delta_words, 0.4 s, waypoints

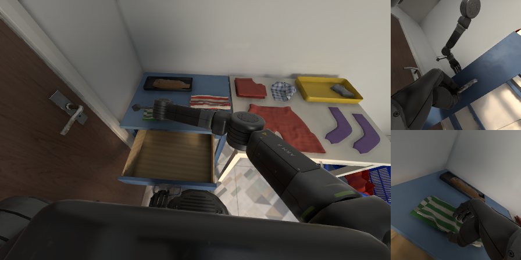R -181 547 463, -18 98 13, -4 -14 99, 38, tips 15 20 124, 21 73 125, 4 73 125, -13 74 121, -27 76 110. L -137 684 82, 7 45 89, -4 89 -45, 0, tips 15 -41 124, 20 -52 125, 4 -50 125, -13 -53 122, -28 -54 109. Base. Head 5 55. Camera 1373, 0 84 54, 100 0 0

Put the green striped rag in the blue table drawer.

R down 8 away 1 tipaway 0 open 1t500500500i500500500m500501500r500500500l500501500 L up 1 near 5 tipright 1t503471485i499515493m501503499r501507496l502505498 B500500500
